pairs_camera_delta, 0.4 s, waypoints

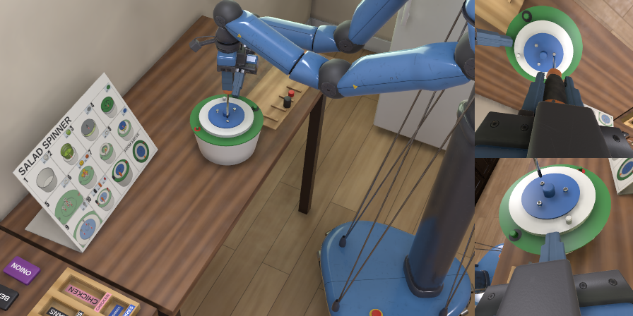R -5 -202 1975, -21 97 -11, -97 -19 17, 0. L -26 -213 1775, -1 67 74, -11 74 -67, 30. Base. Camera 1458, 0 -67 -74

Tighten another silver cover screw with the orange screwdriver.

R: position x=-2 y=+3 z=+4 rotation rx=+0.5 ry=+0.3 rz=+0.0 grip=+1 | L: position x=+1 y=-9 z=+1 rotation rx=+0.2 ry=-30.8 rz=-34.2 grip=-29 | base forward=+0 left=+0 turn_left=+0.0
